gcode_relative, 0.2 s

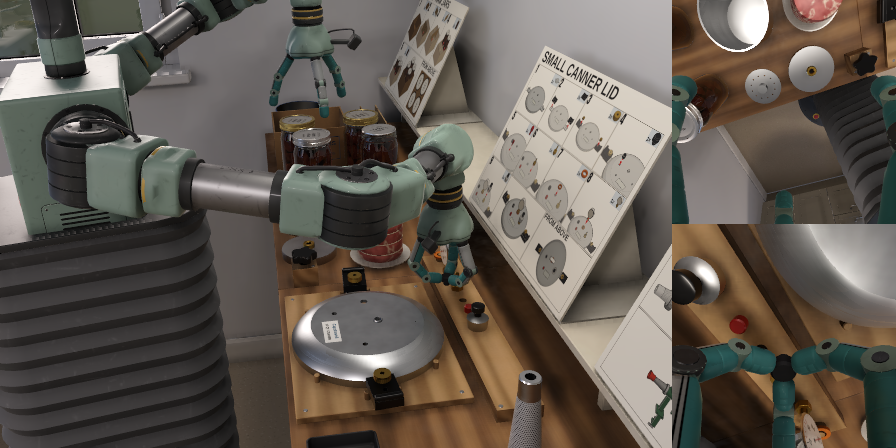R 585 -203 52, 4 -1 -100, -34 94 -2, 15, tips 0 -16 131, 13 7 131, -13 7 131. L 459 162 299, 0 0 -100, 0 -100 0, 142, tips 0 82 147, 71 -41 147, -71 -41 147. Base. Camera 129 -1177 673, 24 87 -43, 96 -29 -5

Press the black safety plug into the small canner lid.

T1 G91 G1 X-43.2 Y4.1 Z7.6 A0.0 B0.0 C0.0 S0.4
